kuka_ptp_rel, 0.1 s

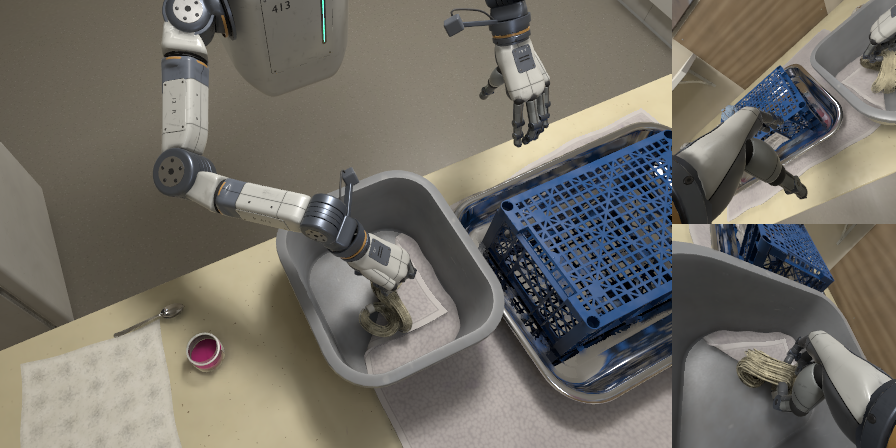R joints 61 27 -59 81 66 -65 -8, 532 -38 95, -1 -1 -100, 63 78 -1, 16, tips 13 24 108, 17 65 109, 6 45 63, -10 43 56, -22 42 51. L joints 55 78 -33 129 72 -86 45, 401 262 241, 0 0 -100, -100 0 0, 96, tips 15 12 123, 21 -106 124, 4 -106 125, -13 -107 122, -28 -104 102. Torso joints 521. Camera 859 -278 997, -45 20 -87, 43 90 -1

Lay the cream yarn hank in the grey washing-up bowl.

R: PTP_REL {A1 -0.31, A2 -0.48, A3 -0.86, A4 -0.59, A5 -0.26, A6 -0.37, A7 0.33}
R: GRIP(0.6)
R: SET_index({index_x 0.0, index_y -1.1, index_z -0.1})
L: PTP_REL {A1 0.05, A2 -0.02, A3 0.01, A4 -0.02, A5 0.03, A6 -0.05, A7 -0.02}
